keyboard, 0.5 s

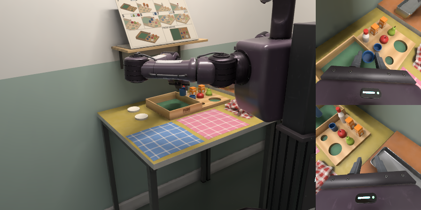R 425 422 1571, -63 76 12, 19 -1 98, 41. L 112 430 1383, 22 70 68, 95 1 -32, 37. Base. Camera 539, -2 35 94, 100 6 0

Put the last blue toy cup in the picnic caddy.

L> d65 f1 s20 k3 e15 j1 x4
